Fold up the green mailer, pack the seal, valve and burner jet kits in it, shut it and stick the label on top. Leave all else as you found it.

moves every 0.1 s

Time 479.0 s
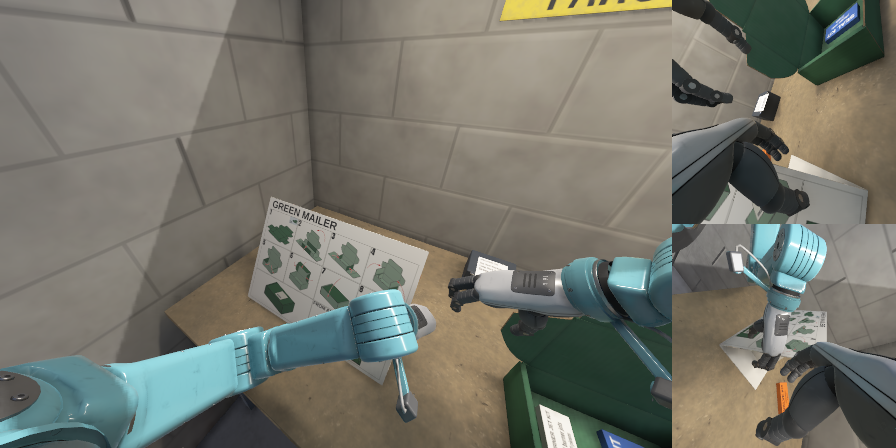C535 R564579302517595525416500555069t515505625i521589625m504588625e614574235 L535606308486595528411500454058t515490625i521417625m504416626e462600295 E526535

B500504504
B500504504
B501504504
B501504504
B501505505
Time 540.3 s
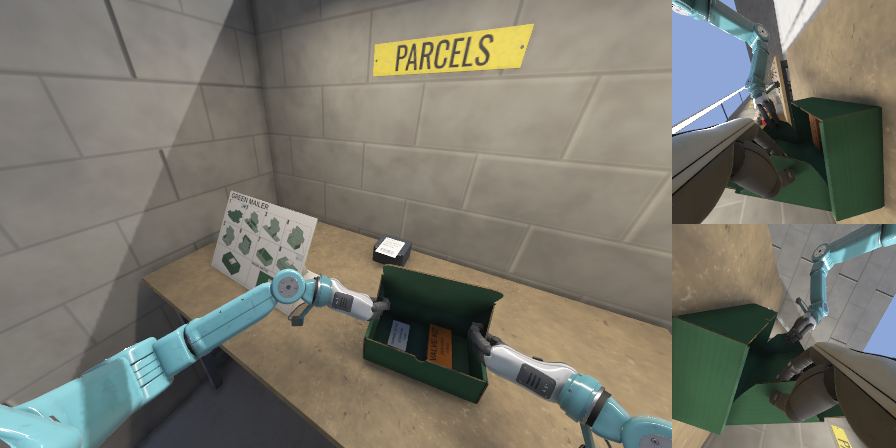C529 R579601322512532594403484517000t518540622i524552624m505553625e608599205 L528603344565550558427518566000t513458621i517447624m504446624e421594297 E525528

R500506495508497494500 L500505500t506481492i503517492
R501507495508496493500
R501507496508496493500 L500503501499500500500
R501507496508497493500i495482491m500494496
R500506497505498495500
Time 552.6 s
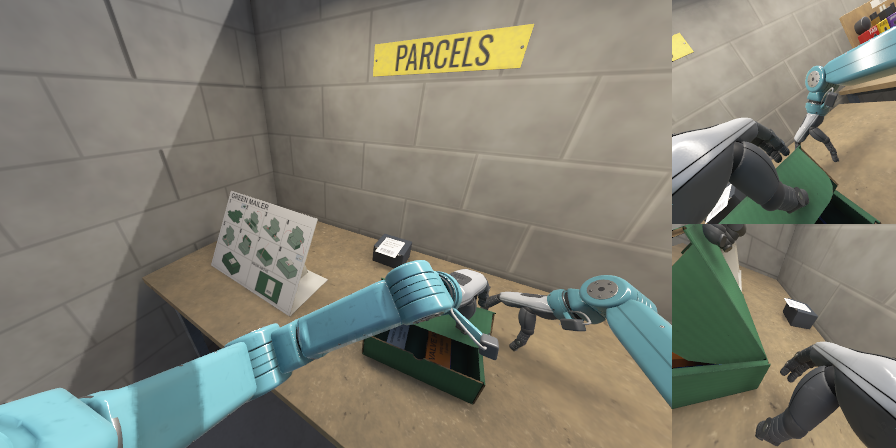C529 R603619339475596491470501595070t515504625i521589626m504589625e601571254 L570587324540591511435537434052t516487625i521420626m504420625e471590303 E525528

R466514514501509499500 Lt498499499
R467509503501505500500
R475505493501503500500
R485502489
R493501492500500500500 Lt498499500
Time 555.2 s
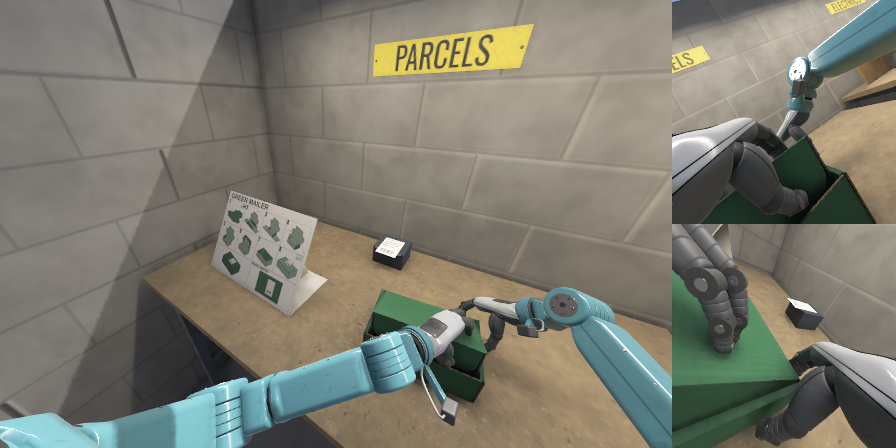C529 R588624339475597495479500598070t515504625i521589626m504589625e599582248 L567608321555581520442554439055t515488624i521419625m504418626e457606289 E525528

Lt499496500i500502500
L500501500498499504500t499500501i500498501m500499500
L499502498493498510500t499501501
L498503495490498514500t499504501i499495501m500496500e516488513
L497505493489498516500t499503500i499496500m500497500e518487513
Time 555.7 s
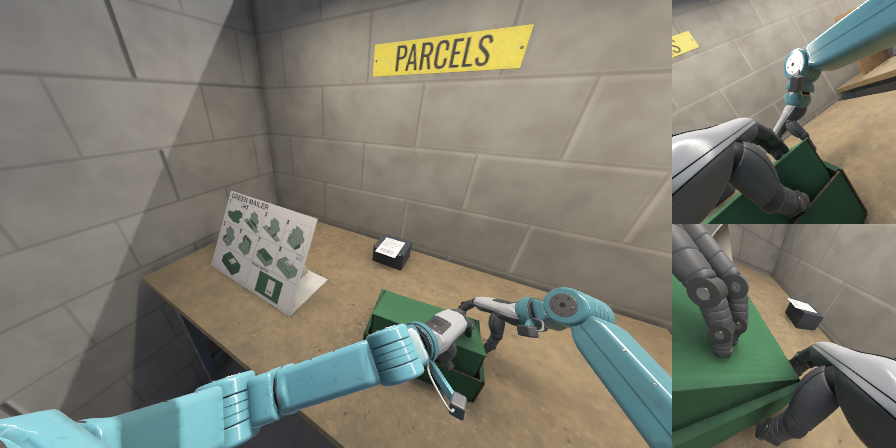C529 R588624339475597495479500598070t515504625i521590626m504589625e599582248 L566609320545588514438543434062t515491625i521415626m504414625e461604292 E525528

L497506492489498516500t500505500i500493500m500495500
L497506492491498515500i500494499m500497499
Ri500499499 L497507493494499513500t501506499i500494499m500497499
L497508494496500510500i500498500
L497509494498499507500t500505499i500497500m499500500
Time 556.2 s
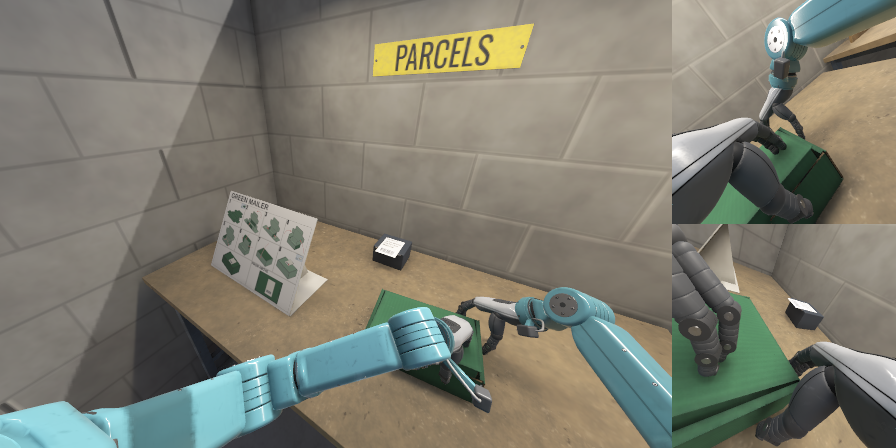C529 R588624339475597495479500598070t515504625i521589625m504589625e599582248 L564612316524597503433519429077t515497625i521407625m505403624e469599295 E525528

L498509496500499505500t500503500i500499500
Ri500500501 L498510497500499504500t500503500i500498500m499502501
L499509498500500502500
L499507499m500504501
Lm500505501
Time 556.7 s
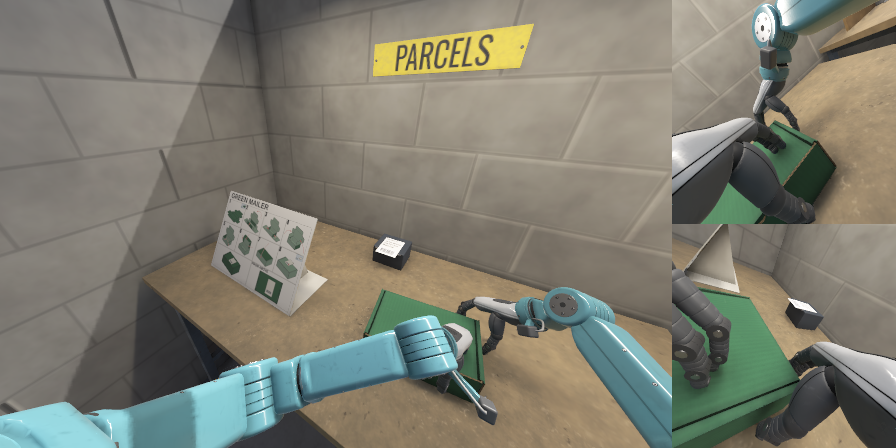C529 R588623339475597495479500598070t515504625i521589625m504589625e599582248 L563616314518598504432515428085t515502624i521404625m504400624e470600294 E525528

L500504500m500506501
Lm500507501
hold
R501498501 L500502499m500508501
R508491502 L499491499m500509502
R515481503 L499478497
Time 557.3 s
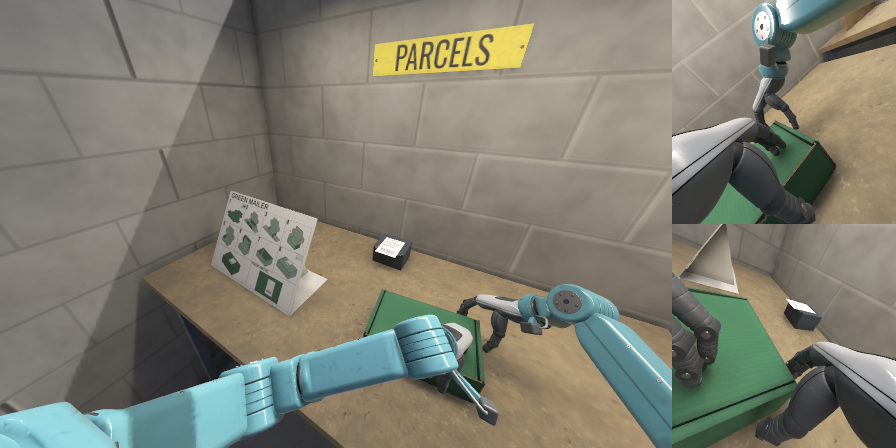C529 R591621340475597495479500598070t515504625i521589626m504589625e600581248 L562613314517598503432514428081t515502624i521404625m504407626e470599294 E525528

R519467501 L498462493m500502500
R518456498 L495455487m500497499e511482515
R516451495 L491458481m500496499e506477521
R512451495 L488466477e503476521
R508453496 L490476479m500498500e502479518
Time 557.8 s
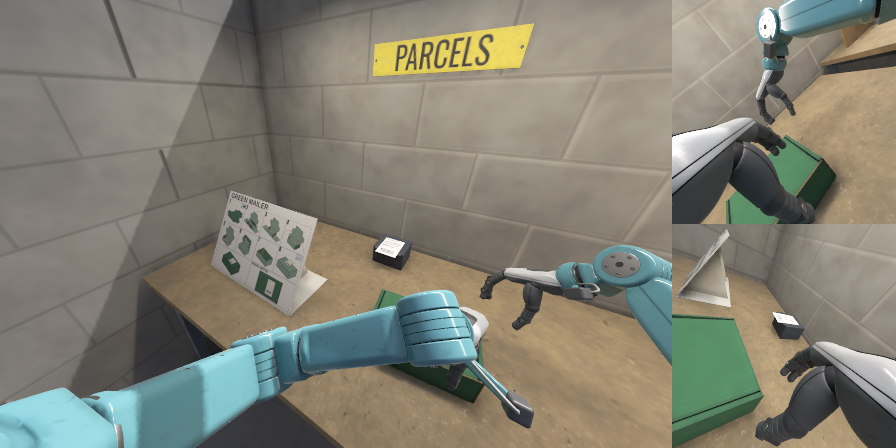C529 R599598338475597495479500598070t515504625i521589626m504589625e605571250 L559593305518598503432514428083t515502624i521404625m504405625e474590302 E525528

R503457498 L493483484e502482514
R501467500 L496491492e502489508
R500476500
R500488500
hold
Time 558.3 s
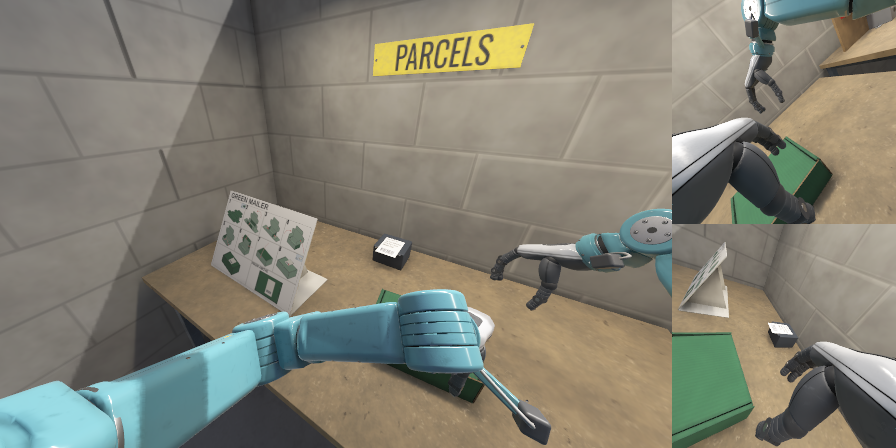C529 R599584338475597495479500598070t515504625i521589626m504589625e607564252 L557590302517598503432514428083t515502624i521404625m504404625e474585306 E525528

hold
hold
B501504501
B503512501
B505521502
B507529504
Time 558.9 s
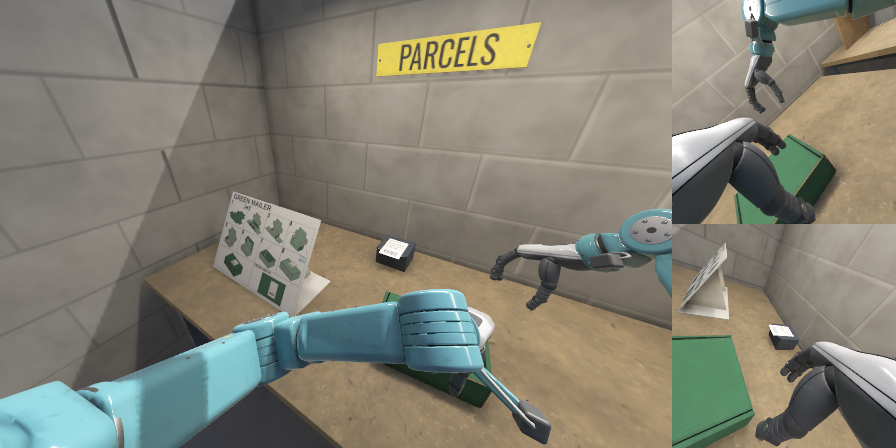C529 R599585338474597495479500598070t515504625i521589626m504589625e605564253 L557590302517598503432514428083t515502624i521404625m504404625e473585307 E525528

B509536505
B510542505
B512549506
B513554507
B514559507
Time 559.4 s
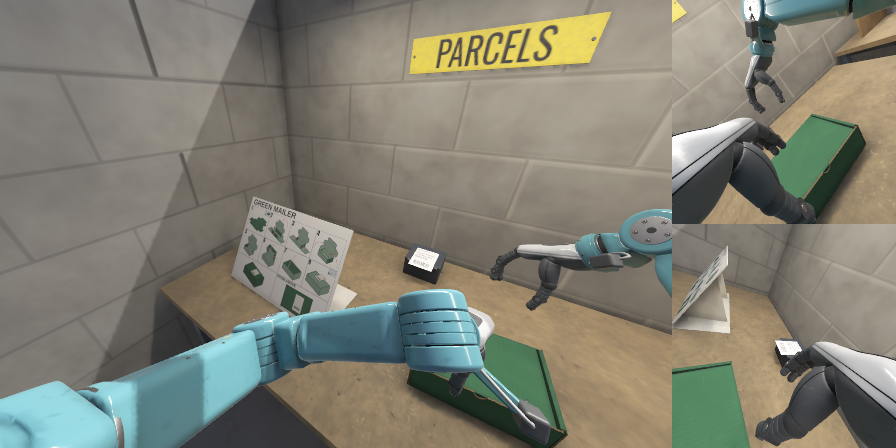C529 R599585338475597495479500598070t515504625i521589626m504589625e604564255 L557590302517598503432514428083t515502624i521404625m504404625e471585308 E525528

L500500500 B515562508
B516565508
B516566508
B516567508
B516566508
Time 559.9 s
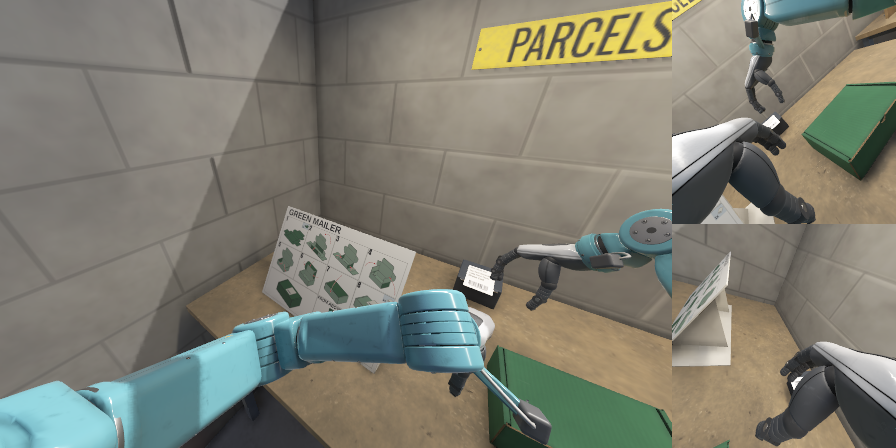C529 R599585338475597495479500598070t515504625i521589626m504589625e607564252 L557590302517598503432514428083t515502624i521404625m504404625e474585305 E525528

B515565508
B515562508
B514558508
B513553507
B511548506
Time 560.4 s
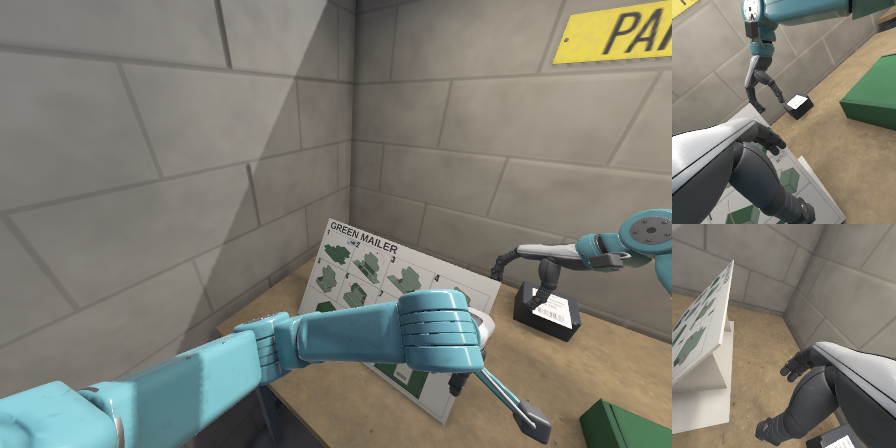C529 R599585338475597494479500598070t515504625i521589626m504589625e607564252 L557590302517598503432514428083t515502624i521404625m504404625e475585305 E525528

B510542505
B509535504
B507528503
B505520502
B503511502
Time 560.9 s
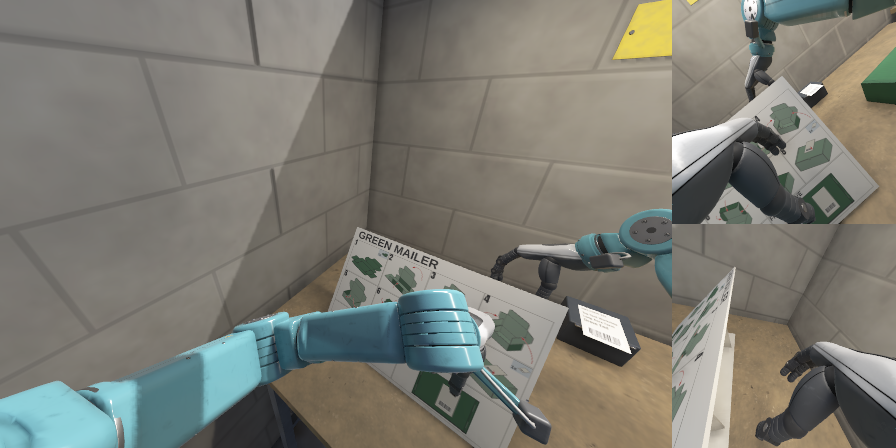C529 R599585338475597494479500598070t515504625i521589626m504589625e607564252 L557590302517598503432514428083t515502624i521404625m504404625e475585305 E525528

hold
hold
hold
hold
hold
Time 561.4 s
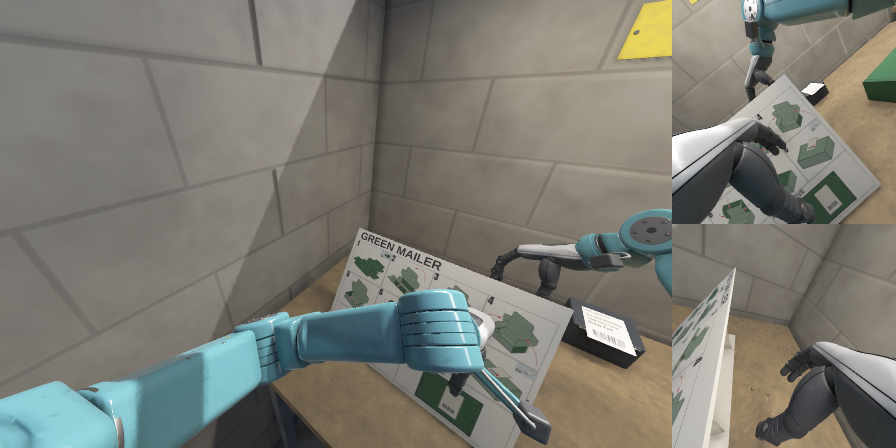C529 R599585338475597495479500598070t515504625i521589626m504589625e607564252 L557590302517598503432514428083t515502624i521404625m504404625e474585305 E525528

hold
hold
E490499
E467499
E434498
E401497
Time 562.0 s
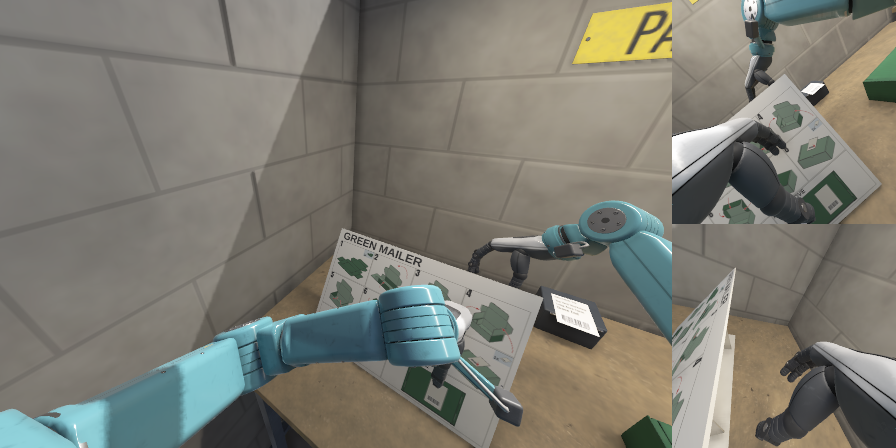C528 R585585348475597492467500594070t515504625i521589626m504589625e603564264 L548590308517598505441514420083t515502624i521404625m504404625e465585301 E518528

E375496
E361496
E358496
E368496
E390497
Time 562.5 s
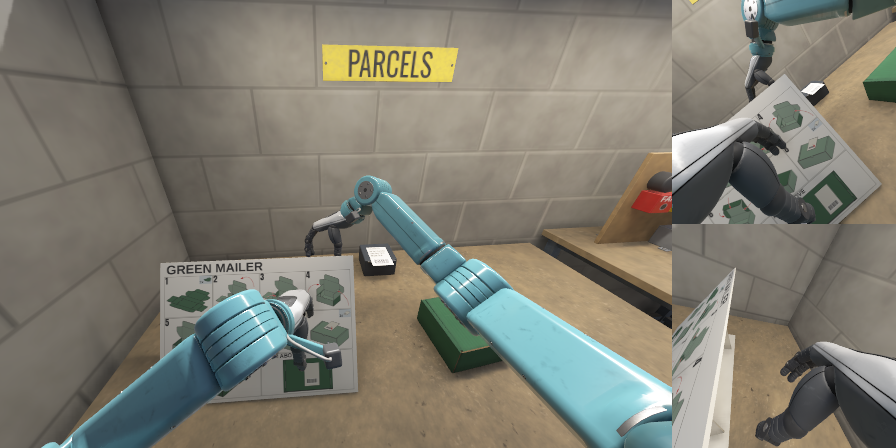C527 R483585371487597477413500549070t515504625i521589626m504589625e553564320 L482591316509598515508514401083t515502624i521404625m504404625e424586257 E477527

E422498
hold
hold
hold
hold
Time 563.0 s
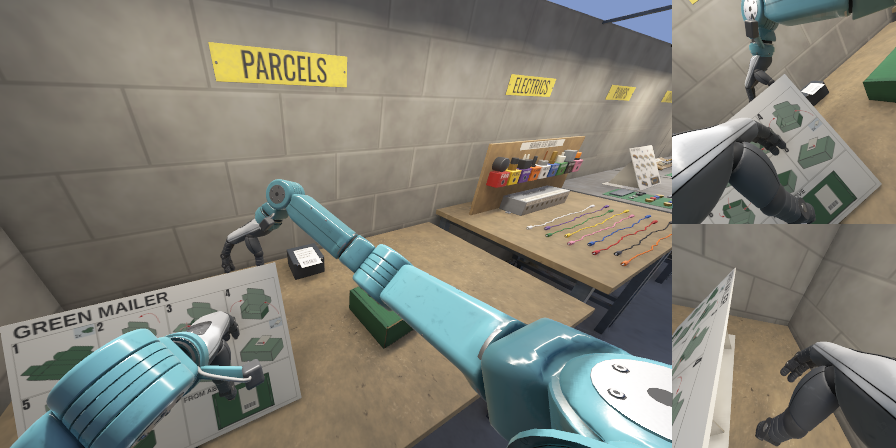C527 R445585360494597475403500524070t515504625i521589626m504589625e526565329 L459591307505598517534514407083t515502624i521404625m504404625e419586234 E461527

hold
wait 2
R502500509503503502500t500504500i500496500m500496500
R505500518506507504500t500510500i500491500m500490500
R508501527508511506500t500511500i500489500m500488500
R508502532510513507500t500502500i500499500m500499500
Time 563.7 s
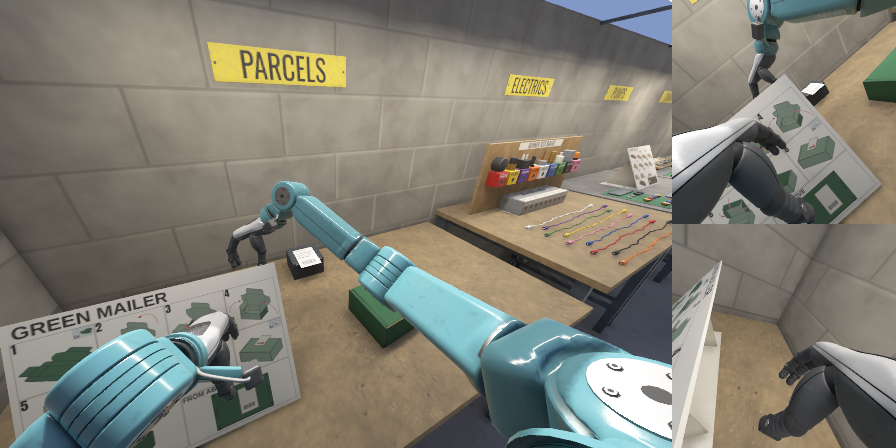C527 R446586366489597481405495530057t515510625i521583626m504583626e529567330 L459591307505598517535514407083t515502624i521404625m504404625e419586234 E461527

R508502534511514507500t500511499i500493499m500497499
R508501534512514507500t500502500i500497500m500497500
R509502535512514507500t500503500
R509502535511514508500t500508499i500494500m500496500
R508502534511514508500t499500500i500499500m500499500
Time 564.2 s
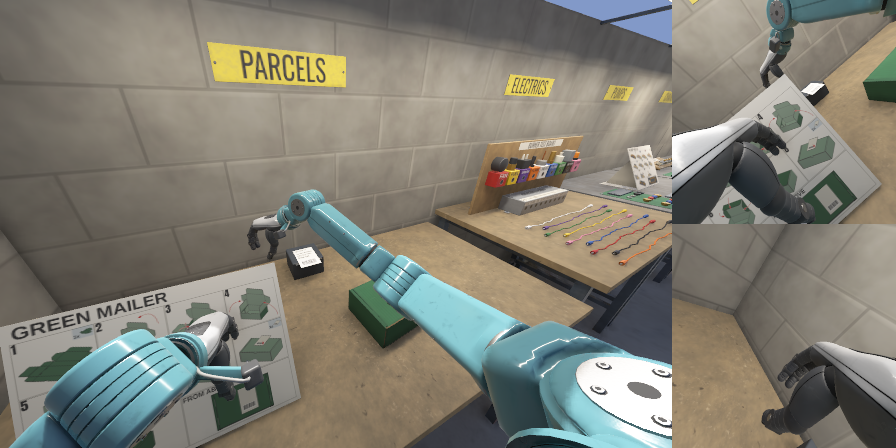C527 R450586386473596508419473552042t515519624i521575626m504576625e537572330 L459591307505598517535514407083t515502624i521404625m504404625e419586234 E461527

R508502533512514507500t500498500i500501500
R510502530512514507500
R512503526512514507500
R515503520512514506500
R517503514513514505500
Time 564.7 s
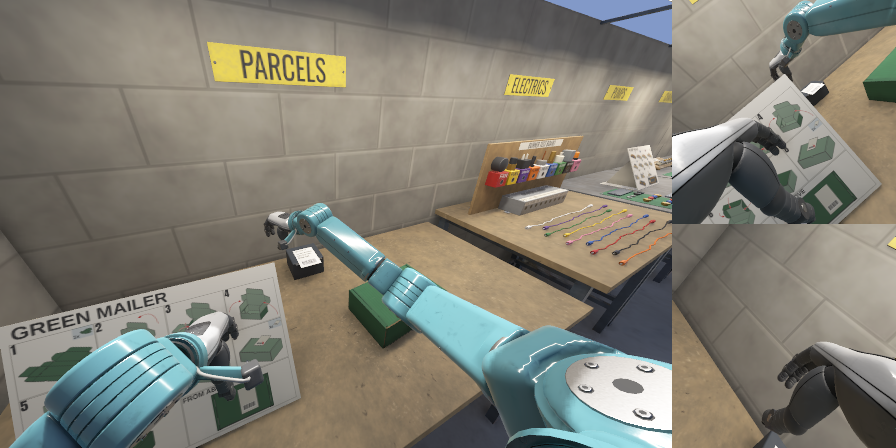C527 R456587402467588535438452562044t515517624i521576625m504576625e541578328 L459591307505598517535514407083t515502624i521404625m504404625e419586234 E461527

R519503508513514505500
R522504502513514504500
R525504495513514503500
R527504490513514502500
R530504485514515502500
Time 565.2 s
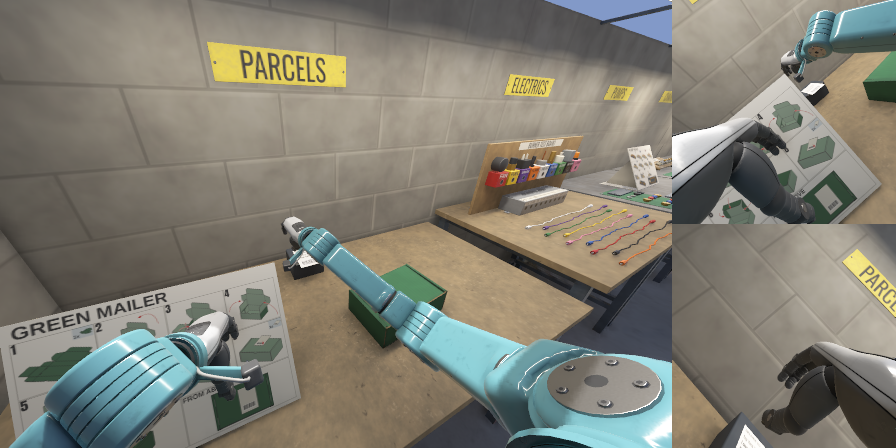C527 R468588403473574561458433562044t515517624i521576625m504576625e548593319 L459591307505598517535514407083t515502624i521404625m504404625e419586234 E461527

R531504483514515502500
R530504482513514501500
R528503484511512501500
R522503487509510501500e505516477
R515502491506508500500e502510484
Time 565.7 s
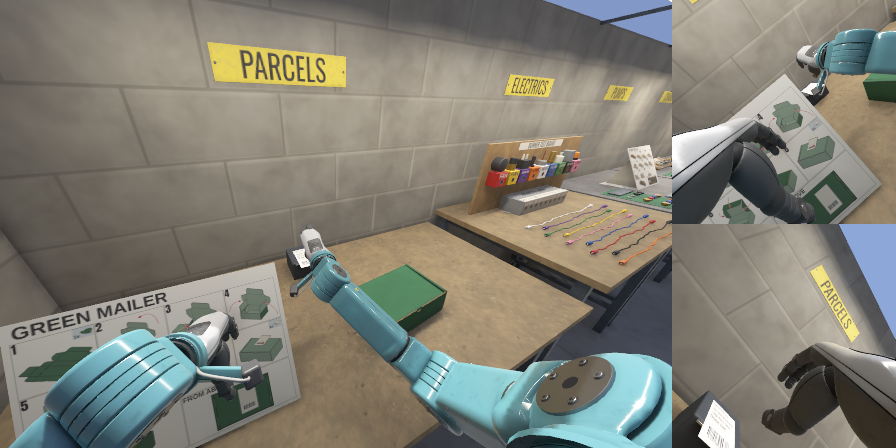C527 R483589395486558580474420553044t515517624i521576625m504576625e552607303 L459591307505598517535514407083t515502624i521404625m504404625e419586234 E461527

R507501496503504500500
hold
hold
R500501500
hold
R500506502
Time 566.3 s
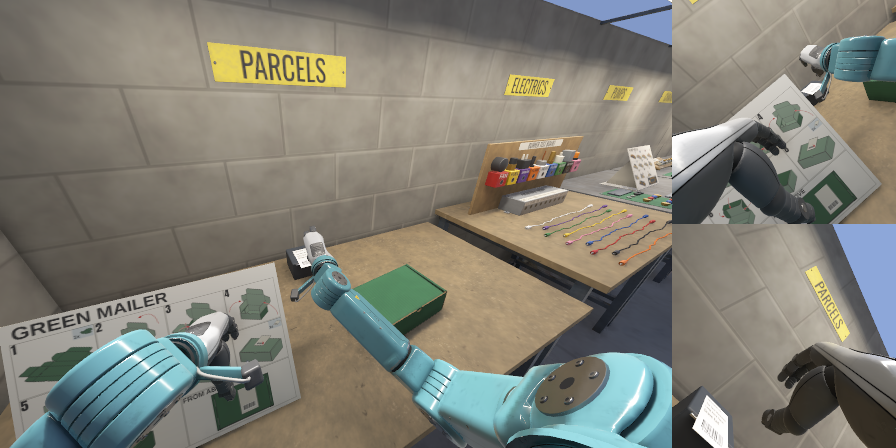C527 R485590394489556582476418552044t515517624i521576625m504576625e552608301 L459591307505598517535514407083t515502624i521404625m504404625e419586234 E461527

R499517507
R498529512500501500500
R498539517
R496540519
R494535520e484498503
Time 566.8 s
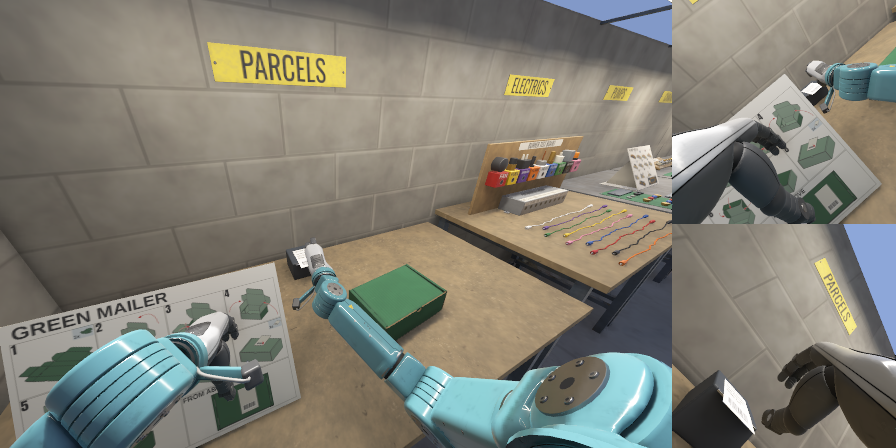C527 R484605401490556582476418552044t515517624i521576625m504576625e547610298 L459591307505598517535514407083t515502624i521404625m504404625e419586234 E461527

R493527518e485495507
R493521516e486493508
R493516514t500501500i500499500e487493508
R494512511t500505500i500497500m500498500
R496508508t500502500
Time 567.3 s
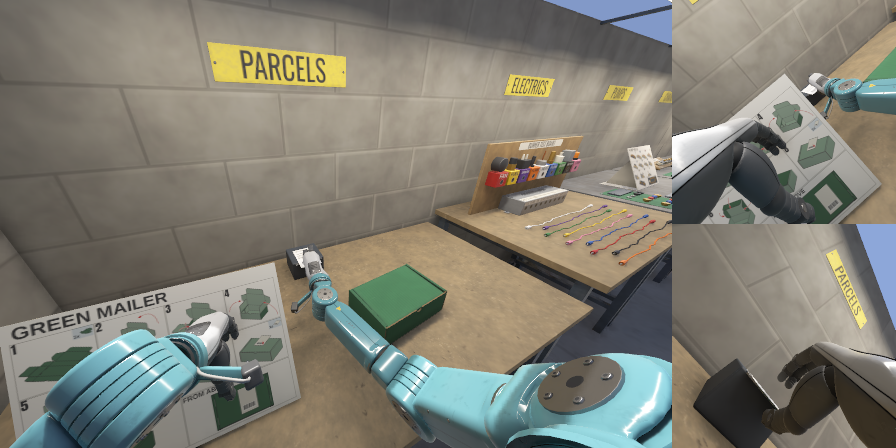C527 R481615409490556582476418552043t515518624i521576625m504576625e540606302 L459591307505598517535514407083t515502624i521404625m504404625e419586234 E461527

R498504506t500505500i500495500m500495500
R499503504t500504500i500495500m500495500
Rt500504500i500495500m500495500
Rt500504500i500495500m500495500
Rt500504500i500495500m500495500
